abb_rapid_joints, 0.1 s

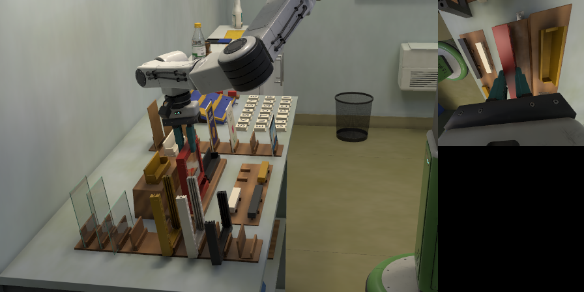R joints -81 69 111 112 -67 -85 50, 626 106 172, -13 -1 -99, 99 5 -13, 21. Torso joints 558. Base. Camera 187 1586 778, 21 -91 -37, -98 -22 -3
MoveAbsJ [-80.5,69.3,111.2,112.3,-67.4,-85.0,49.8], vmax, fine, tool0;
g_MoveTo 21.1;
Set_torso [557.6];
Set_base [0.0,0.0,0.0];

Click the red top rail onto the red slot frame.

MoveAbsJ [-80.5,68.9,111.7,111.7,-66.9,-84.6,50.0], vmax, fine, tool0;
g_MoveTo 0.2;
Set_base [0.1,0.1,0.0];
